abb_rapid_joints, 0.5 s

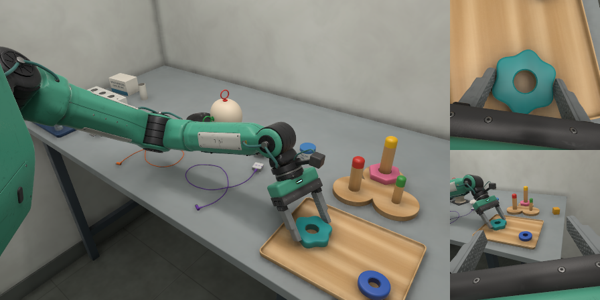R joints 24 28 2 98 -79 71 -63, 642 -243 229, 40 91 -7, 91 -38 17, 110. L joints 39 35 -40 93 -116 70 -24, 671 169 27, 31 -50 -81, -85 -53 -1, 79. Torso joints 616. Camera 508 -400 610, -2 84 -54, 100 -2 -7
T_ROB_R: MoveAbsJ [24.4,27.5,2.2,98.3,-79.4,70.9,-63.3], vmax, fine, tool0;
T_ROB_R: g_MoveTo 110.0;
T_ROB_L: MoveAbsJ [39.3,34.7,-40.1,92.6,-116.1,69.8,-24.3], vmax, fine, tool0;
T_ROB_L: g_MoveTo 79.3;
Set_torso [615.5];

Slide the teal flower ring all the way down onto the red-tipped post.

T_ROB_L: MoveAbsJ [41.9,35.5,-39.1,96.1,-117.6,73.0,-16.6], vmax, fine, tool0;
T_ROB_L: g_MoveTo 55.4;
